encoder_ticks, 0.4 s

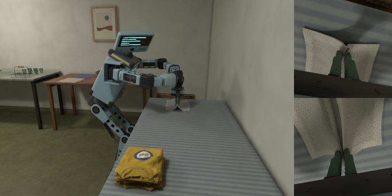R joints 114 35 -90 85 86 -86 -40, 579 -201 836, 0 0 -100, 100 1 0, 8. L joints 123 10 -104 73 -83 78 -28, 574 26 836, 1 0 -100, 100 0 1, 8. Torso joints 364. Base. Camera 603 -1878 1388, -16 94 -29, 99 16 -1
3350,2446,1025,3015,3024,1066,1588,8,3450,2156,862,2874,1100,2931,1732,8,364,0,0,2048

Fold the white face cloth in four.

3391,2443,1030,3008,3057,1032,1582,8,3481,2155,884,2861,1126,2970,1718,8,367,0,0,2048
